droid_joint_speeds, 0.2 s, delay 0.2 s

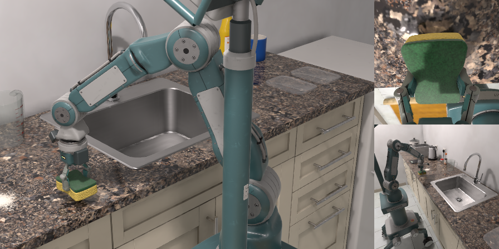R joints -27 16 111 0 53 29, 417 203 957, -1 0 -100, -4 -100 0, 49. Base. Camera -736 966 1734, 64 -64 -41, -71 -71 0

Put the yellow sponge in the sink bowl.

[0.59, 0.13, -0.21, -0.01, 0.08, -0.59, 0.32, 0.000, 0.000, 0.00]
